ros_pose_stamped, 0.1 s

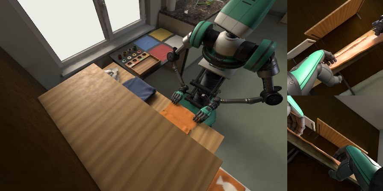R 456 -86 -11, 93 13 -34, 33 5 94, 44, tips 15 17 124, 21 76 125, 4 76 125, -12 76 122, -27 79 109. L 469 112 -8, 71 -14 -69, -69 6 -72, 52, tips 15 -13 124, 21 -80 125, 4 -80 125, -13 -81 121, -28 -82 109. Base. Camera 1033 156 949, -39 -43 -81, -68 73 -6
right_pose: {position: {x: 0.4558, y: -0.0863, z: -0.0109}, orientation: {x: 0.534, y: 0.618, z: 0.434, w: 0.379}}
right_gripper: {position: 0.0435}
right_thumb: {thumb_x: 0.0149, thumb_y: 0.0175, thumb_z: 0.1242}
right_index: {index_x: 0.0212, index_y: 0.0760, index_z: 0.1253}
right_middle: {middle_x: 0.0037, middle_y: 0.0759, middle_z: 0.1254}
right_ring: {ring_x: -0.0124, ring_y: 0.0765, ring_z: 0.1219}
right_little: {little_x: -0.0273, little_y: 0.0788, little_z: 0.1091}
left_pose: {position: {x: 0.4692, y: 0.1118, z: -0.0078}, orientation: {x: -0.610, y: 0.687, z: -0.314, w: 0.240}}
left_gripper: {position: 0.0522}
left_thumb: {thumb_x: 0.0147, thumb_y: -0.0132, thumb_z: 0.1242}
left_index: {index_x: 0.0210, index_y: -0.0802, index_z: 0.1252}
left_middle: {middle_x: 0.0040, middle_y: -0.0805, middle_z: 0.1254}
left_ring: {ring_x: -0.0128, ring_y: -0.0806, ring_z: 0.1213}
left_little: {little_x: -0.0276, little_y: -0.0824, little_z: 0.1092}
base: {forward: 0.0000, left: 0.0000, turn_left: 0.000}

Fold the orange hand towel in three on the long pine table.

right_pose: {position: {x: 0.4559, y: -0.0863, z: -0.0122}, orientation: {x: 0.534, y: 0.618, z: 0.434, w: 0.379}}
right_gripper: {position: 0.0434}
right_thumb: {thumb_x: 0.0150, thumb_y: 0.0173, thumb_z: 0.1242}
right_index: {index_x: 0.0212, index_y: 0.0761, index_z: 0.1253}
right_middle: {middle_x: 0.0038, middle_y: 0.0760, middle_z: 0.1254}
right_little: {little_x: -0.0270, little_y: 0.0786, little_z: 0.1090}
left_pose: {position: {x: 0.4693, y: 0.1118, z: -0.0101}, orientation: {x: -0.610, y: 0.687, z: -0.314, w: 0.240}}
left_thumb: {thumb_x: 0.0148, thumb_y: -0.0130, thumb_z: 0.1242}
left_index: {index_x: 0.0209, index_y: -0.0799, index_z: 0.1253}
left_middle: {middle_x: 0.0041, middle_y: -0.0800, middle_z: 0.1254}
left_ring: {ring_x: -0.0127, ring_y: -0.0813, ring_z: 0.1213}
left_little: {little_x: -0.0275, little_y: -0.0826, little_z: 0.1092}
